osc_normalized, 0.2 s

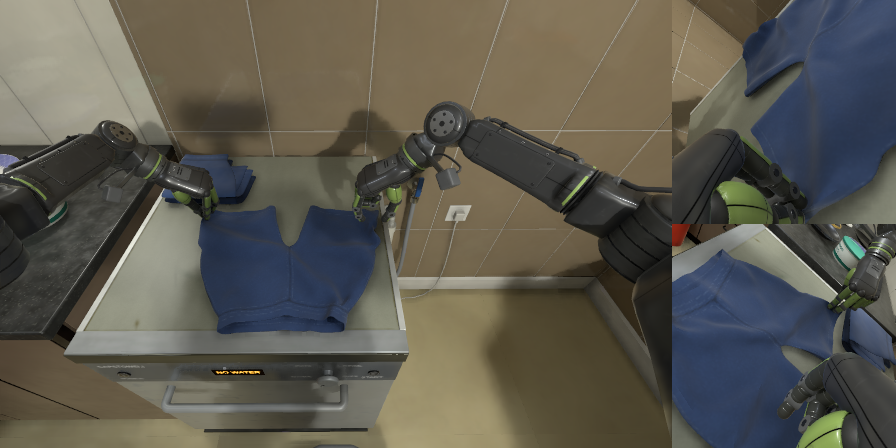R 539 -76 100, 3 -1 -100, 1 100 -1, 18, tips 15 23 124, 15 70 125, 6 43 74, -10 40 66, -21 39 60. L 614 307 40, 14 1 -99, -8 100 0, 0, tips 16 -40 126, 25 -49 125, 8 -49 126, -10 -43 56, -22 -41 51. Base. Head 0 46. Camera 105 1 529, 69 0 -72, 0 -100 0

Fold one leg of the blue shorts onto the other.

[-0.150, 0.141, 0.081, 0.000, 0.017, 0.006, 0.62, 0.000, 0.000, 0.000, 0.000, 0.000, 0.000, 0.000, 0.000, 0.000, 0.000, 0.000, 0.000, 0.000, 0.000, 0.000, 0.000, 0.000, 0.000, 0.000, 0.000, 0.000, 1.00, 0.000, 0.000, 0.000, 0.000, 0.000, 0.000, 0.000, 0.000, 0.000, 0.000, 0.000, 0.000, 0.000, 0.000, 0.000, 0.000, 0.000, 0.000, 0.000, 0.000]
